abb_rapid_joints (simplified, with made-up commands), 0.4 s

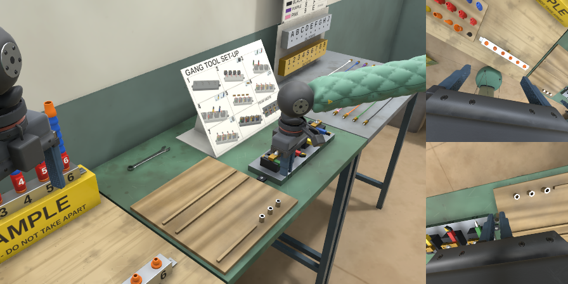R joints 51 99 -58 128 -90 81 -134, 495 -568 953, 0 0 -100, 28 96 0, 12. L joints 107 28 -88 98 -74 98 -109, 743 6 1208, 0 0 -100, 0 -100 0, 110. Torso joints 643. Camera 350 268 1559, 33 -78 -53, -92 -40 0
T_ROB_R: MoveAbsJ [50.6,99.1,-57.7,127.5,-89.7,80.7,-133.7], v10, fine, tool0;
T_ROB_R: g_MoveTo 12.3;
T_ROB_L: MoveAbsJ [107.3,28.2,-87.8,98.1,-73.6,97.8,-108.7], v10, fine, tool0;
T_ROB_L: g_MoveTo 110.0;
Set_torso [643.2];

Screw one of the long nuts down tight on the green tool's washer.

T_ROB_R: MoveAbsJ [50.4,97.7,-55.6,116.1,-88.2,83.1,-148.3], v300, fine, tool0;
T_ROB_R: g_MoveTo 10.0;
